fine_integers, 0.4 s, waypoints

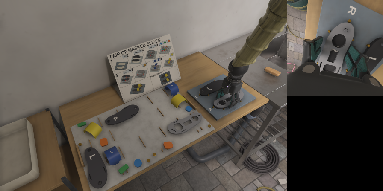R 319 -701 43, 1 0 -100, 82 -57 1, 78. Base. Camera 392 133 853, 33 -62 -71, -91 -41 -7
31853,-70145,4335,27766,14607,88,7837,0,0,0

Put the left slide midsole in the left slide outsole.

32111,-69720,6419,27765,14603,95,7834,-1,2,-1
